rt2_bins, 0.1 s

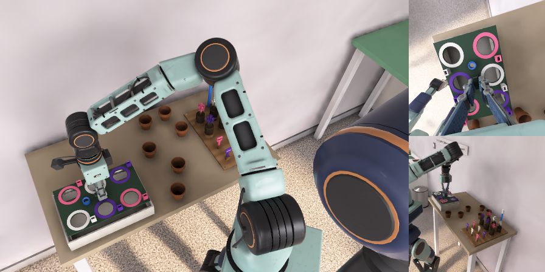R 498 -83 99, 0 0 -100, 72 -69 0, 13. Base. Camera 117 355 1018, 13 -63 -77, -96 -28 7

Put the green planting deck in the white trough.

0 128 128 127 128 128 128 242 128 128 128
